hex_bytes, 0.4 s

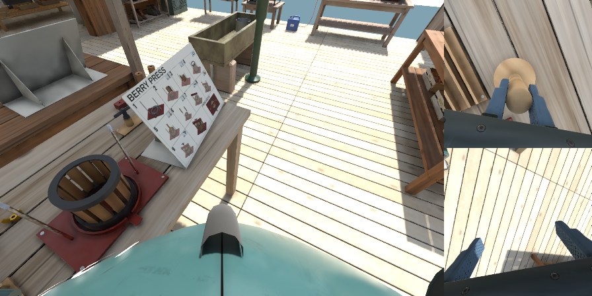R 459 236 230, -1 94 35, -7 -35 93, 110. L -621 368 79, -24 97 -11, -43 0 91, 29. Base. Head 0 49. Camera 541, 0 75 66, 100 0 0

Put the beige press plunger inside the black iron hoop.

8008008008008008000005EA8FB54D65A7FBE0FFF8800800800800800
